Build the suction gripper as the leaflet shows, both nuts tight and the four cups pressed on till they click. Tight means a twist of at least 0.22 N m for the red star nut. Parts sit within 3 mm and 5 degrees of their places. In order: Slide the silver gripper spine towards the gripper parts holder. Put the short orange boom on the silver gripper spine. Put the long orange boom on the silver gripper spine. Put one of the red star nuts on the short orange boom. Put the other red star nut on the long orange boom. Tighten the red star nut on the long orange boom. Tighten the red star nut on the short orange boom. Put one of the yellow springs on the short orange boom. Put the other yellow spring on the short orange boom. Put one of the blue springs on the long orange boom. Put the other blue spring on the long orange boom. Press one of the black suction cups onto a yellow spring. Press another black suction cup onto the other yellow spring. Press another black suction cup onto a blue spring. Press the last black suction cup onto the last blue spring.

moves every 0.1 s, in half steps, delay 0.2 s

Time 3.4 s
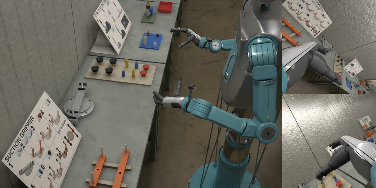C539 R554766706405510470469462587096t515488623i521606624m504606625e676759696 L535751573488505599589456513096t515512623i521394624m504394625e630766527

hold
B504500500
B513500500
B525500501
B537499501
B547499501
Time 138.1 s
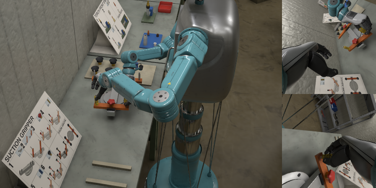C539 R488805615468594489534500406012t515532624i523559625m506560625e548766685 L456761577458591505520515403052t516487625i524420625m506420625e526710498

R498494499t500499500i500502500
R500472500t500498500i500502500m500502500e483492517
R502448501t500498500i500503500m500503500e469486532
R502436507500502500500t500495500i500507500m500507500e472486531
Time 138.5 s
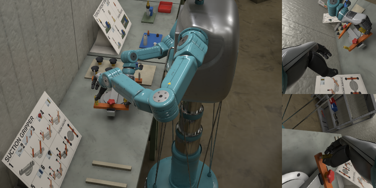C539 R488801615468594489534500406016t515530625i523561626m506562625e545765687 L456761577458591505520515403052t516487625i524420625m506420625e526710498

R503438518499504502500t500490500i500512500m500511500e480486538
R513456551497512503500m500510500e507492565
R522480582496518505500
R525500600496522505500
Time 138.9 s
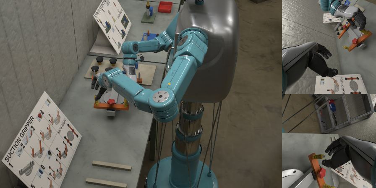C539 R489790623465593490528500404036t515521625i524573626m506573625e542763697 L456761577458591505520515403052t516487625i524420625m506420625e526710498

R523512606497524503500
R518520605499524504500
R514522604500522503500
R508518604502522501500e565482563
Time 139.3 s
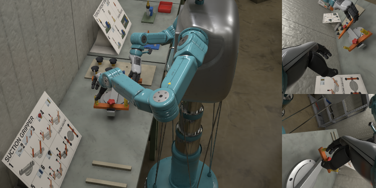C539 R493792642461592494513499401039t515520625i524574626m506574625e557762715 L456761577458591505520515403052t516487625i524420625m506420625e526710498

R506514607501524498500e560476556
R504512606501524498500e556470555
R501508607501522498500e550466553
R501508607501522498500
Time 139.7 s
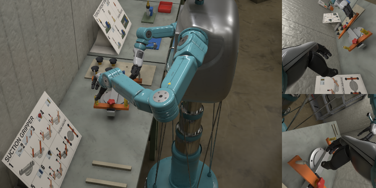C539 R494795665461592501496499400039t515520625i524574626m506574625e570757728 L456761577458591505520515403052t516487625i524420625m506420625e526710498

R501510607502524501500
R504512606502524501500
R507514606502524501500
R508520604502524501500
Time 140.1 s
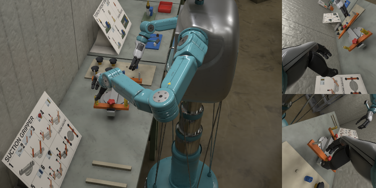C539 R495797688461592508479500402039t515520625i524574626m506574625e580749738 L456761577458591505520515403052t516487625i524420625m506420625e526710498

R511528601500524503500
R516536598502524504500e541474513
R520542590503524503500e537484505
R520546570502520501500e528494497
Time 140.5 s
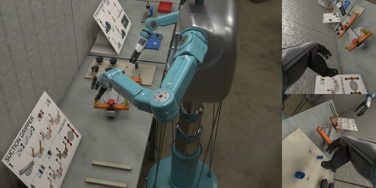C539 R497804713462591516460499408039t515520625i524574626m506574625e588741744 L456761577458591505520515403052t516487625i524420625m506420625e526710498

R518544548502516501500
R512528523
hold
hold
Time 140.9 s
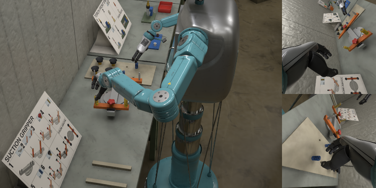C539 R501811721463591520452500412039t515520625i524574626m506574625e593740743 L456761577458591505520515403052t516487625i524420625m506420625e526710498

R500500500
R500504500
R494522501
R490540500502500501500
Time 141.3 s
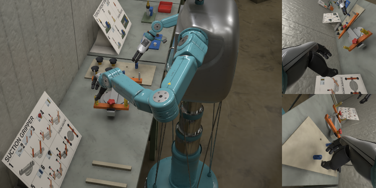C539 R501811722463591520452500412039t515520625i524574626m506574625e593740743 L456761577458591505520515403052t516487625i524420625m506420625e526710498

R490544500 L500500500
R496538499
R500524500
hold
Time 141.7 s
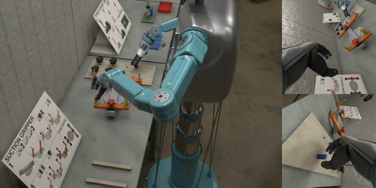C539 R499819722463590521452500412039t515520625i524574626m506574625e590745739 L456761577458591505520515403052t516487625i524420625m506420625e526710498

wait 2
Rt500507500i500494500m500494500
Rt500512500i500488500m500489500
Rt500513500i500487500m500488500
Rt500503499i500498499m500499499
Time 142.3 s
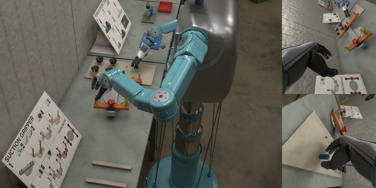C539 R499821722463590521452500412033t515523625i524570626m506571625e590746739 L456761577458591505520515403052t516487625i524420625m506420625e526710498

Rt501506498i500497499m500497499
Rt500499500i500499500m500499500
Rt500503500i500496500m500497500
Rt500505499i500496499m500497499
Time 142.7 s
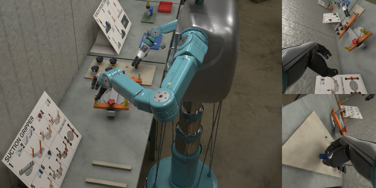C539 R499821722463590521452500412016t515532624i524563625m506563625e590746739 L456761577458591505520515403052t516487625i524420625m506420625e526710498

R500490500t501504499i500498499m500499499
R500470500m500499500
R497446497498498499500i499497500
R494428495500496497500
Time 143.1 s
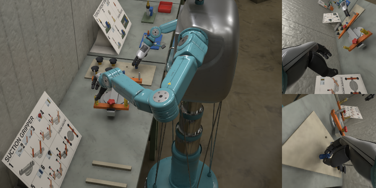C539 R499819722463590521452500412014t515533624i524562625m506561624e591744740 L456761577458591505520515403052t516487625i524420625m506420625e526710498

R484420487500494497500
R470414476498494499500
R455418466498494499500
R443430456498492499500t501503500m500499500
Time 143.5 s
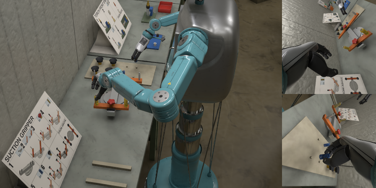C539 R497804719463591519455501411014t515533624i524562626m506561625e589738746 L456761577458591505520515403052t516487625i524420625m506420625e526710498

R433444449497492497500i500496499
R429454445497494497500t501504499
R424466441498494499500t501505499m500499500
R422474440500492497500t501506499i499495499m500498500
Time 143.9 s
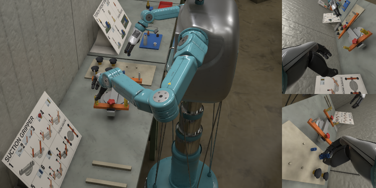C539 R484790710464592516460500409013t515532624i524561626m506560625e575742744 L456761577458591505520515403052t516487625i524420625m506420625e526710498

R421480439500492497500
R419486438498494499500t501507498i499494498m500498499e407526446
R421492436498494499500t501506498i499495498
R421498436498494499500t501505499m500499500
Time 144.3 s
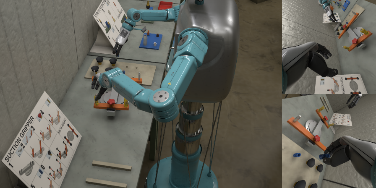C539 R465784695465593514465500406012t515533624i524561626m506560625e554749734 L456761577458591505520515403052t516487625i524420625m506420625e526710498

R421502439500494500500i499496499
R422510440500494500500t501507499i499495499m500499500
R432518448498494499500t501506498
R449526461498494499500t501505498
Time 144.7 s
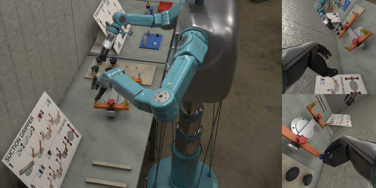C539 R451785683466593512469501405012t515533625i524561626m506560625e536749722 L456761577458591505520515403052t516487625i524420625m506420625e526710498

R470524476t501504499i499496499
R488512490t501503500m500500499
hold
Rt501504499
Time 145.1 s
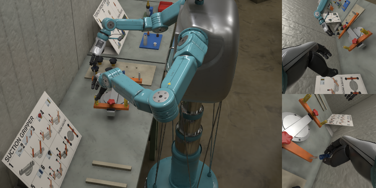C539 R441789675466594510472500404013t515532625i524561626m506560625e529748714 L456761577458591505520515403052t516487625i524420625m506420625e526710498

Rt501503499i499497499m500500501
R502510501
R502528504t501502499
R500542503
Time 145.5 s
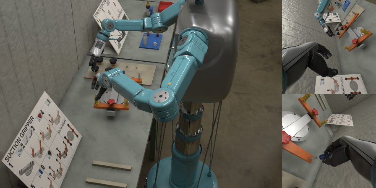C539 R441790675466593510472500404013t515532625i524561626m506560625e529748714 L456761577458591505520515403052t516487625i524420625m506420625e526710498

R502544501
R501542498t501505499m500499499
R500540500t501507499i500497499m500498499
R499534502t501508498
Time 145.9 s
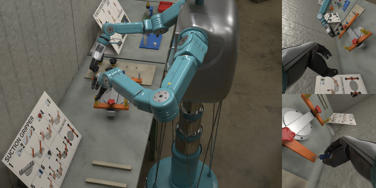C539 R442799676466594510472500404013t516532624i524560626m506560626e530750712 L456761577458591505520515403052t516487625i524420625m506420625e526710498

R500528500i500496499
R500520500t500506498i499496499
Rt500505499
Rt500505499i499497499m500499499
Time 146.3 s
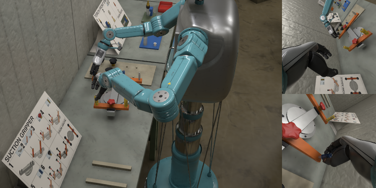C539 R442804676466593510472500404012t516533624i524560626m506560625e530751711 L456761577458591505520515403052t516487625i524420625m506420625e526710498

hold
R500500500t500505499
Rt500502499i500499499
R500498500t501500500i500500501m500500501
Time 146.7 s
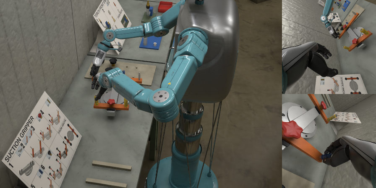C539 R442805676466593510472500404012t515532625i524559626m506560625e530751710 L456761577458591505520515403052t516487625i524420625m506420625e526710498

Rt500499500i500501500m500501500
Rt500499500i500502500m500502500
R500486500t500498500i500502500m500503500
R500462500t500497500i500503500m500503500
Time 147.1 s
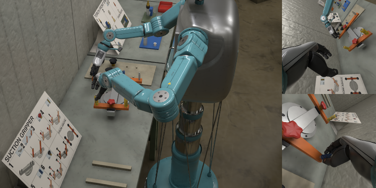C539 R442805676466593510472500404015t515531625i524560626m506561625e530751710 L456761577458591505520515403052t516487625i524420625m506420625e526710498

R511448506t500492500i500509500m500508500
R527448517502500501500t500490500i500512500m500511500
R550462530
R572480545500500503500
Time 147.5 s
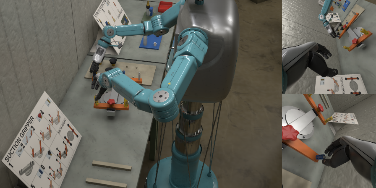C539 R443797677466593510472500404026t515526625i524567626m507567625e533750715 L456761577458591505520515403052t516487625i524420625m506420625e526710498

R584496552500500503500i500501499
R588504553500500503500
R587514552500500503500
R584524552500500503500
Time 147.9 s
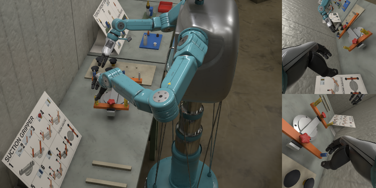C539 R458793686463592511471500404039t515520625i524574625m507574625e549752728 L456761577458591505520515403052t516487625i524420625m506420625e526710498

R576540549500500503500
R567556541500500503500
R549566529502500504500
R527564517
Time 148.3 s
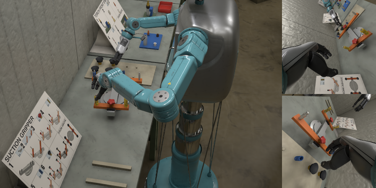C539 R477801698461591512471500404039t515519625i524574625m507574625e567750737 L456761577458591505520515403052t516487625i524420625m506420625e526710498

R511546506
R502522501
hold
hold
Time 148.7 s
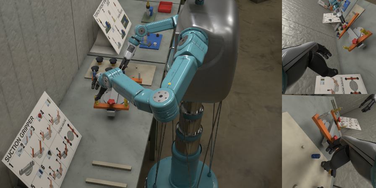C539 R480811700460591512471500404039t515519625i524574625m507574625e571751736 L456761577458591505520515403052t516487625i524420625m506420625e526710498

hold
R501522498500498500500
R503542497
R501548496
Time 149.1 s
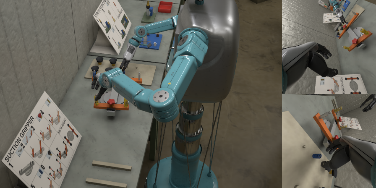C539 R481814700460591512472500404039t515519625i524574625m507574625e571752735 L456761577458591505520515403052t516487625i524420625m506420625e526710498

R500540497
R500522500
hold
hold
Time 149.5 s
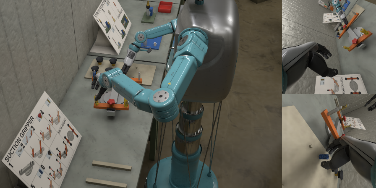C539 R481820700459591512472500404039t515519625i524574625m507574625e570754732 L456761577458591505520515403052t516487625i524420625m506420625e526710498

R500500500
Rt500504500i500498500m500497500
Rt500510500i500492500m500491500
Rt500513500i500489500m500488500
Rt500511500i500489500m500489500
Rt500505500i500495500m500494500
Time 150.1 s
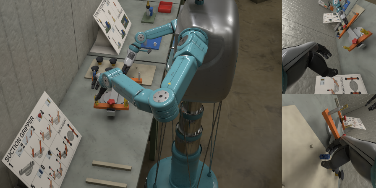C539 R481820700460591512472500404028t515525625i524569625m507568626e570754732 L456761577458591505520515403052t516487625i524420625m506420625e526710498

Rt500501499m500499499
Rt500504499i499500500m500498499
Rt500506498i499499500
R500498500i499499499m500497499
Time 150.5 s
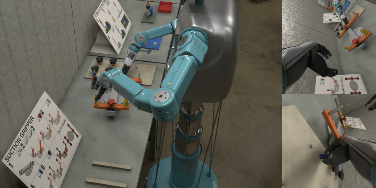C539 R481820700460591512472500404015t515532624i524562625m507562625e570754732 L456761577458591505520515403052t516487625i524420625m506420625e526710498

R500482500500498500500t500506498i500497499m500495498
R502460501500496500500
R501440498500492500500e502484520
R505426494500486497500m499496499
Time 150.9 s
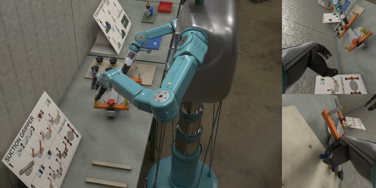C539 R481816700459591511474500404013t516533624i524561625m507561625e570753734 L456761577458591505520515403052t516487625i524420625m506420625e526710498

R511416486498482496500
R518412478498480496500
R529422464499480494500
R539432452499478494500
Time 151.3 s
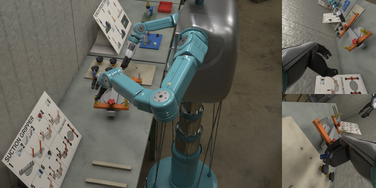C539 R482802698460591507483500401012t515533624i524561625m506560625e570747740 L456761577458591505520515403052t516487625i524420625m506420625e526710498

R549448439498478496500
R554464433500480497500
R558480431501480496500
R558492431499480494500
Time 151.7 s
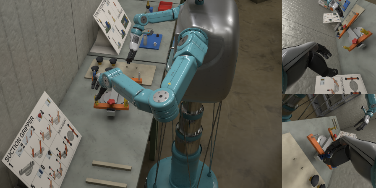C539 R492788687462592501499500400012t515534624i524561625m506560625e570744743 L456761577458591505520515403052t516487625i524420625m506420625e526710498

R546506442498482496500
R531516458500488497500
R516512477498494499500
R506504492
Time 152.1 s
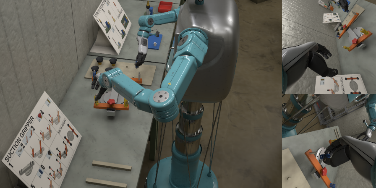C539 R503788673465594496512501401012t515534624i524561625m506560625e570746740 L456761577458591505520515403052t516487625i524420625m506420625e526710498

hold
hold
R499520502
R497538503
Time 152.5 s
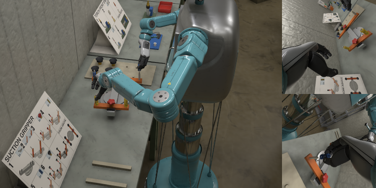C539 R504789672465594495513500401012t515534624i524561625m506560625e571747740 L456761577458591505520515403052t516487625i524420625m506420625e526710498

R500546503
R502546501
R500542500e507516485
R500536500e504514485
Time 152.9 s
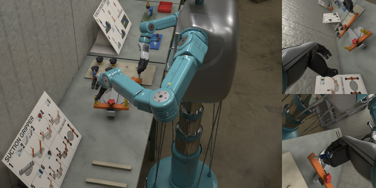C539 R504796672465594495513500401012t515534624i524561625m506560625e572749738 L456761577458591505520515403052t516487625i524420625m506420625e526710498

R500530500e504510488
R500526500
R500516500
hold
